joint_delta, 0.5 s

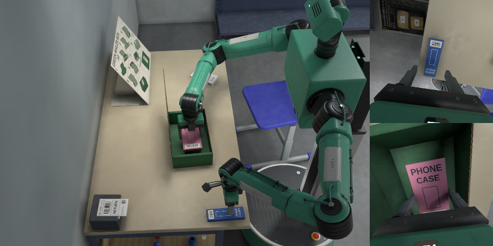R joints 67 17 -80 92 -112 93 -22, 564 -2 60, 0 0 -100, -100 -7 0, 84. L joints 104 76 -122 124 83 -73 50, 436 385 103, 0 -1 -100, 4 -100 1, 73. Torso joints 684. Base. Camera 593 1193 1441, 0 -68 -74, -100 3 -3

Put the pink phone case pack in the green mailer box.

R473497478477470462490518 B500500500
